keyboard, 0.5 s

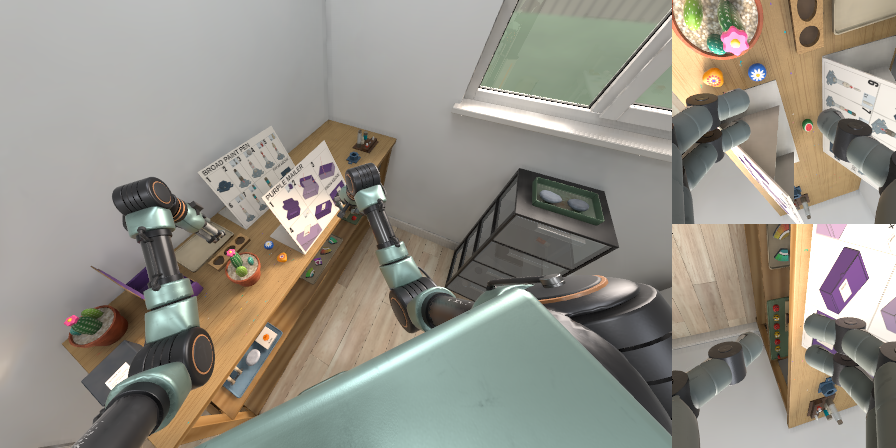R 44 582 536, -10 90 42, -85 -29 43, 27, tips 0 -23 145, 12 21 146, -12 22 146. L -372 532 411, 3 92 40, -69 -26 67, 44, tips 0 31 145, 12 -30 146, -12 -30 147. Base. Head -22 51. Camera 819, 0 78 62, 100 0 0

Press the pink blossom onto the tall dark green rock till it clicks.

esc
